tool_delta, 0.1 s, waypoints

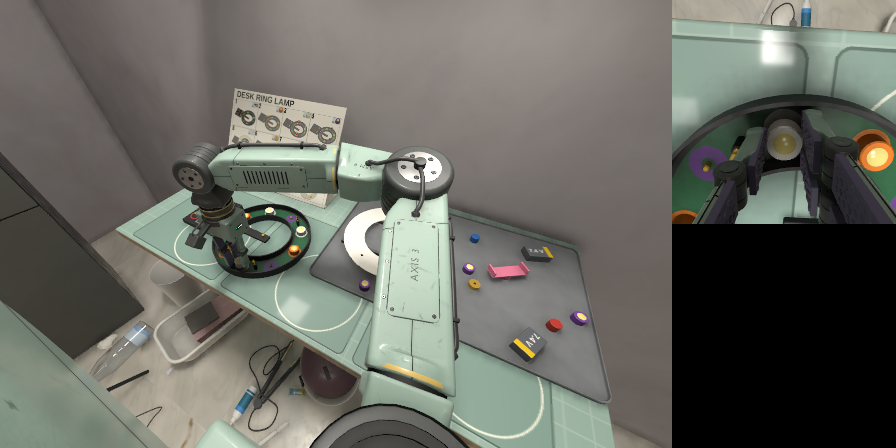R -235 480 396, 0 100 0, -90 0 43, 24. Base. Head 28 43. Camera 520, 0 68 73, 100 0 0

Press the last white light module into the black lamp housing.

R500500508500500500490 B500500500
